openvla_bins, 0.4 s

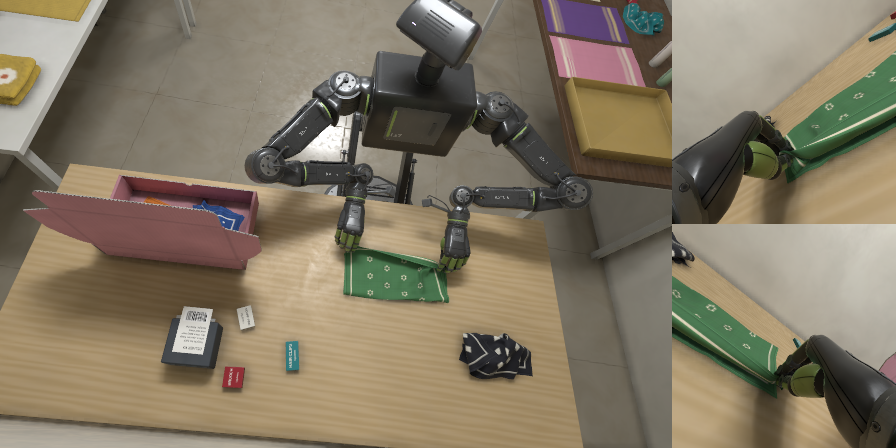R 48 71 1136, -16 81 57, -6 56 -82, 0, tips 13 45 125, 22 50 126, 4 52 126, -13 47 122, -28 49 109. L 325 134 1137, -15 80 58, 8 -58 81, 0, tips 14 -41 124, 22 -50 126, 4 -49 126, -13 -47 121, -28 -49 110. Base. Camera 1082, 10 -42 -90

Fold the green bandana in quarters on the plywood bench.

128 139 85 158 130 124 1 128 128 128 128 128 128 128 128 128 128 128 128 128 128 128 129 133 89 158 129 122 0 128 128 128 128 128 128 128 128 128 128 128 128 128 128 128 128 128 128
